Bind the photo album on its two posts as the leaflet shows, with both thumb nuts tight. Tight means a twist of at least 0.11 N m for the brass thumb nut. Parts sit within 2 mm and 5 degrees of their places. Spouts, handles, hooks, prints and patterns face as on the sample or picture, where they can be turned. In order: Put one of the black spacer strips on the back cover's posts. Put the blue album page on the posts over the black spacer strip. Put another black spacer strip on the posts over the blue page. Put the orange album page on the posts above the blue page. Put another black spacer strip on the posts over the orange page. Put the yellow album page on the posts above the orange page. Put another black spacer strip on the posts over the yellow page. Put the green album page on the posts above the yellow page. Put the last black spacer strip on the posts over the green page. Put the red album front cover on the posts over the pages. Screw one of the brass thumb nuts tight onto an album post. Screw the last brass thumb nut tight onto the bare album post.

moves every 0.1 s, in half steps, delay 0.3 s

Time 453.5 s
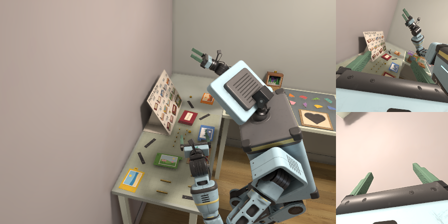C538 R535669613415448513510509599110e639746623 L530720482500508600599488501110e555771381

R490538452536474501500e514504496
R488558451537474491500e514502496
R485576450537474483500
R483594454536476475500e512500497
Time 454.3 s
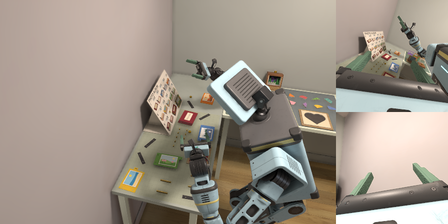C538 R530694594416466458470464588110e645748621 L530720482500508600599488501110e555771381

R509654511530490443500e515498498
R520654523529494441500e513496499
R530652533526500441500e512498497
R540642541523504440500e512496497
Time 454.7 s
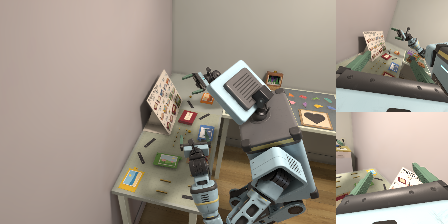C538 R530726593417510446447460574110e648747620 L530720482500508600599488501110e555771381

R548632550523506440500e509494499
R555620553523508443500e509496499
R561608554520512447500e511496498
R563592554518514450500e511496498
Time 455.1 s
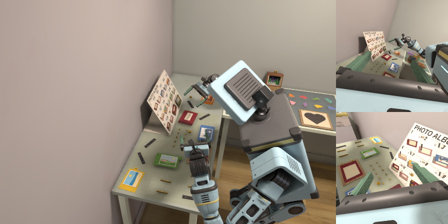C538 R539758602431554452433474569110e650747620 L530720482500508600599488501110e555771381

R564578552517514456500e509494499
R559564548516514459500e507494500
R556550543515512464500e504496500
R547538536512510471500e503496501
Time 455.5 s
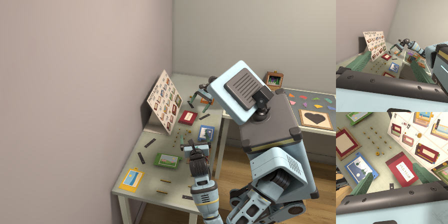C538 R552779613453582468433490573110e653747619 L530720482500508600599488501110e555771381

R540532529510510475500e503496501
R530522521507508481500e504498500
R521512515504506488500
R512506507503502493500
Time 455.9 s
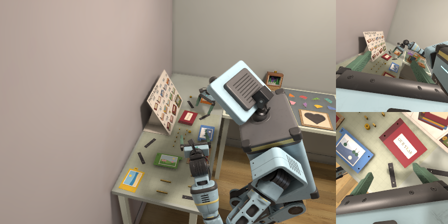C538 R563788622471593479438498578110e654746619 L530720482500508600599488501110e555771381

R504502502
hold
hold
hold
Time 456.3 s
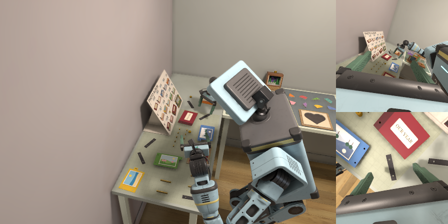C538 R566790624476595482440500580110e654746619 L530720482500508600599488501110e555771381

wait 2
R499510498500500500460
R498520494500500500460
R499534491500500500460
R499542491500500500460
R500542493500500500460
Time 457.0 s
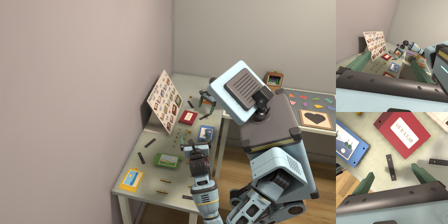C538 R566792623476595482440500580089e654746619 L530720482500508600599488501110e555771381

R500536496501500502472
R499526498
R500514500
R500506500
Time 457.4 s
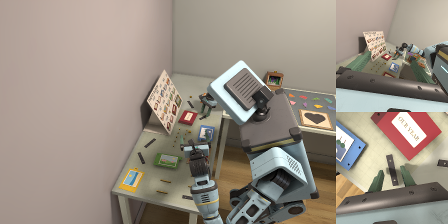C538 R566801621476595482440500580032e655747618 L530720482500508600599488501110e555771381

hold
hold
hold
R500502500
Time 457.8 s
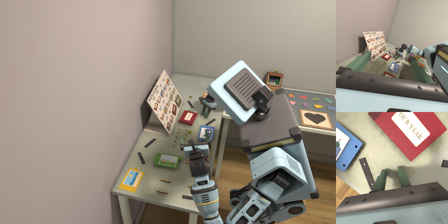C538 R566803621475595482440499580032e655748618 L530720482500508600599488501110e555771381

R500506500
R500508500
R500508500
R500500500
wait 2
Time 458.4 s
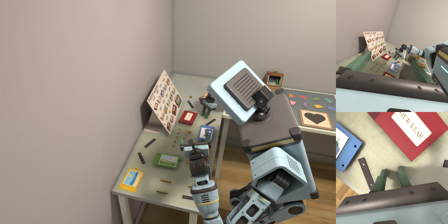C538 R566803621475595482440499580032e655748618 L530720482500508600599488501110e555771381

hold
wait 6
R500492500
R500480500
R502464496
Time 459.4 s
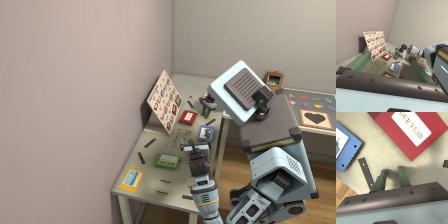C538 R566803621475595482440499580032e655748618 L530720482500508600599488501110e555771381

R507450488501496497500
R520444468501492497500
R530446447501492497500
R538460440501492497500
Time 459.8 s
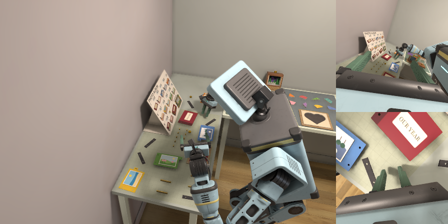C538 R567796620476595482439500579032e655747618 L530720482500508600599488501110e555771381

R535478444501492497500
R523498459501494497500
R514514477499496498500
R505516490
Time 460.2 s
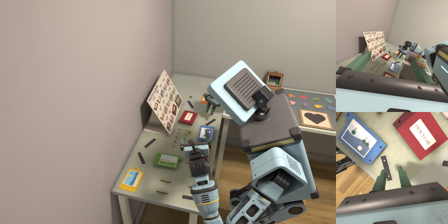C538 R574787609479596482434500575032e661749615 L530720482500508600599488501110e555771381

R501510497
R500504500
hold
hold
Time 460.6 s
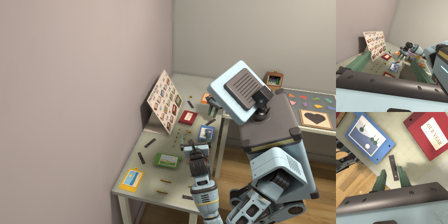C538 R576790605480596481433500574032e662750614 L530720482500508600599488501110e555771381

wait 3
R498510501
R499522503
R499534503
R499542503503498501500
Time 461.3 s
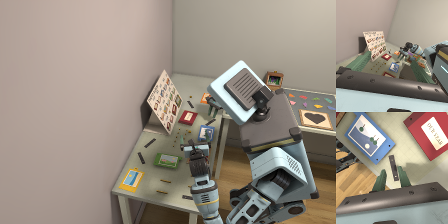C538 R576790605480596481433501574032e662750613 L530720482500508600599488501110e555771381

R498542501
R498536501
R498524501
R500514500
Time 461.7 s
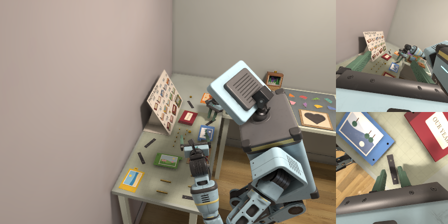C538 R575799606480596482432500574032e663751613 L530720482500508600599488501110e555771381

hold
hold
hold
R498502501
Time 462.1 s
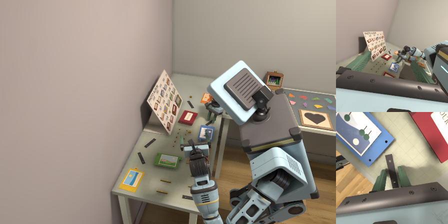C538 R575803606480596482432500574032e663752612 L530720482500508600599488501110e555771381

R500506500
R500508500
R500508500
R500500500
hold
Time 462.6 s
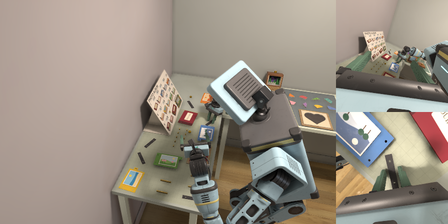C538 R575803606480596482432500574033e663752612 L530720482500508600599488501110e555771381

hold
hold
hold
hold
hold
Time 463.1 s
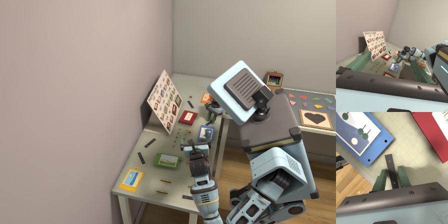C538 R575803606480596482432500574032e663752612 L530720482500508600599488501110e555771381

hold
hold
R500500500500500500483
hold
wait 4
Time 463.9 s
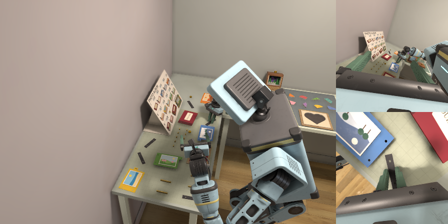C538 R575803606480596482432500574018e663752612 L530720482500508600599488501110e555771381

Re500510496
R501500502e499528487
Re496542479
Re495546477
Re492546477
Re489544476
